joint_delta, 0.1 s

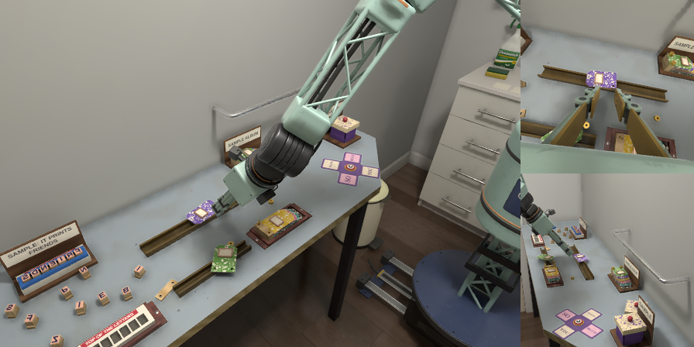R joints 26 57 90 111 -35 -59, 810 -588 83, 2 -60 -80, -100 -4 1, 37. Torso joints 158. Camera 1249 4 726, -56 -58 -59, -72 69 1

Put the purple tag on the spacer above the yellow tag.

R523522453488519462500
